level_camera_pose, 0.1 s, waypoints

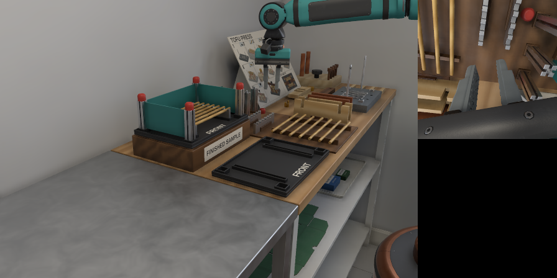R 205 308 1282, 0 100 0, -98 0 20, 24. Base. Camera 439, 0 36 93, 100 1 0
R551577570500600500402500520024 B500500500

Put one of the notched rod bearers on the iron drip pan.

R547585562500600500412500547024
